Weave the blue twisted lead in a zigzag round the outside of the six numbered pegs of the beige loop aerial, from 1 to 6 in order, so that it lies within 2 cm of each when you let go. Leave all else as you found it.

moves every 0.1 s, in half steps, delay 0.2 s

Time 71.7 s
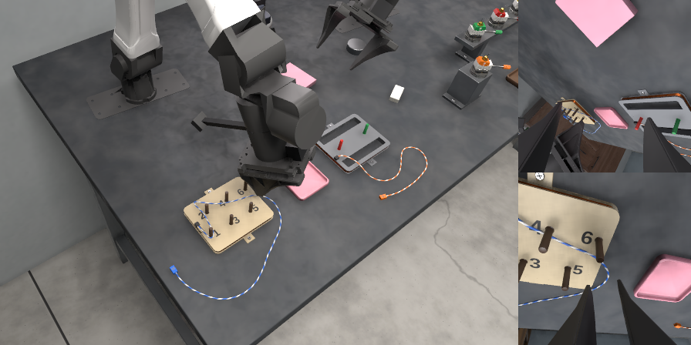C552 R513653359531593482541505591024 L546636425451576458587542475075

R495526503
hold
hold
R496514501501502502476
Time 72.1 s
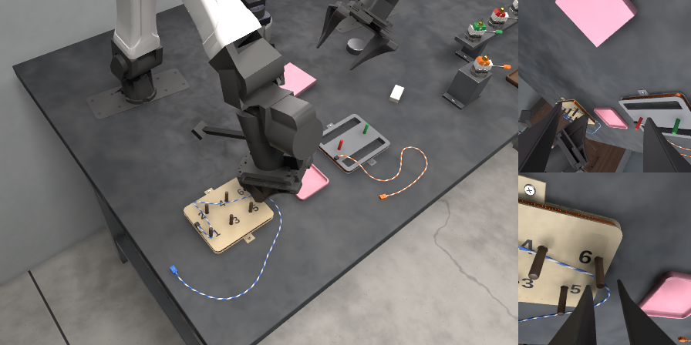C552 R513657359530594482541504591024 L546636425451576458587542475075

hold
R495516505
hold
R503504503501502502500
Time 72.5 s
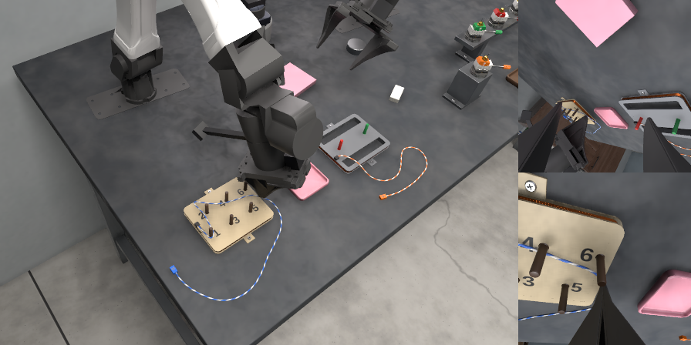C552 R513657359531593481541505591000 L546636425451576458587542475075

R517482502498502499500
R539470498495502495500
R564474491492502492500
R573482487489502490500
R567492488
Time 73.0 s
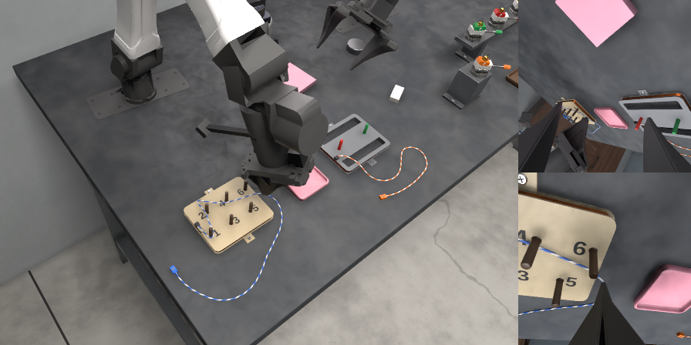C552 R517654359532593480542506591000 L546636425451576458587542475075

R549496491495502497500
hold
R525496500
hold
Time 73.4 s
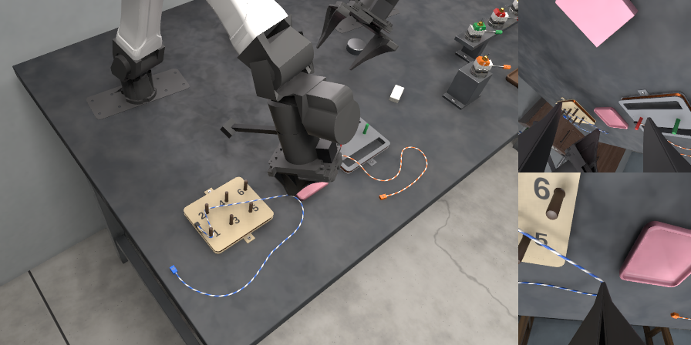C552 R526653357533591475543509590000 L546636425451576458587542475075

hold
R515450496498498492500
R506408484495500491500
R499398457489502490500
